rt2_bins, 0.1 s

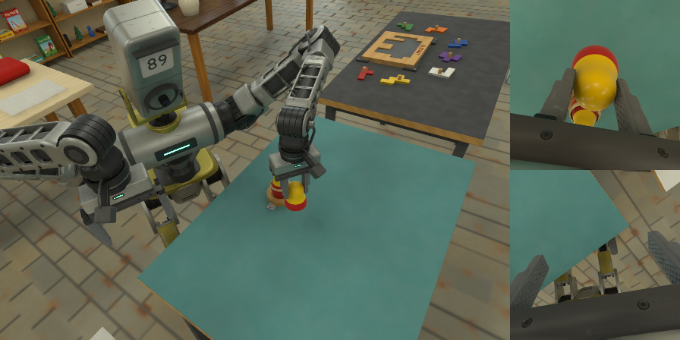R 377 -143 257, 0 0 -100, 0 -100 0, 110. L 369 218 131, 1 0 -100, -19 -98 0, 42. Base. Camera 830 -73 730, -67 28 -69, 46 88 -10

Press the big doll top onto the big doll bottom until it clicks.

0 128 128 128 128 128 128 0 114 130 137 128 128 143 181 128 128 128
